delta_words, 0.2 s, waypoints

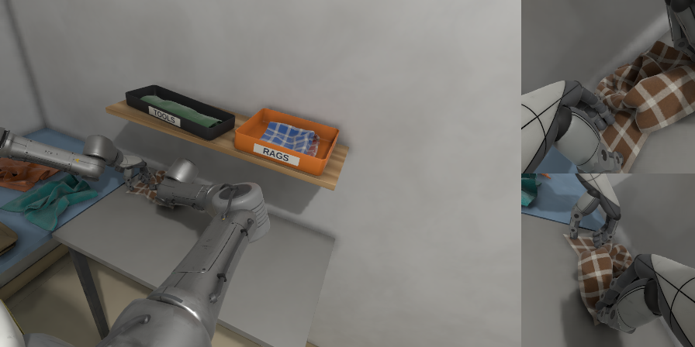R -228 721 808, -3 100 3, -40 -3 92, 0, tips 17 44 134, 25 55 136, 6 56 137, -11 51 132. L -379 734 901, 2 100 3, -53 4 -85, 42, tips 14 -22 134, 25 -80 135, 6 -80 135, -12 -81 131. Base. Camera 752, 7 57 82, 99 -13 0

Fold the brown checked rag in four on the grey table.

R right 16 up 2 near 6 tipaway 0t503522491i496486494m500491496r500500500 L down 4 tipaway 0 open 1t500501500i500500500m500500500 B500500500
